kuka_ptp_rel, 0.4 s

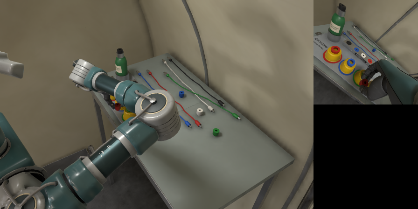R joints 105 5 -95 105 -112 91 -75, 470 150 94, 0 0 -100, 100 -8 0, 14, tips 16 32 124, 23 60 125, 5 62 126, -10 43 56, -22 42 51. Torso joints 624. Base. Camera 75 -530 794, 49 56 -67, 75 -66 0

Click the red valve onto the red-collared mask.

PTP_REL {A1 -2.75, A2 -11.25, A3 2.25, A4 -19.96, A5 -1.76, A6 -7.11, A7 -16.67}
GRIP(0.0)
SET_torso({t1 1.0})
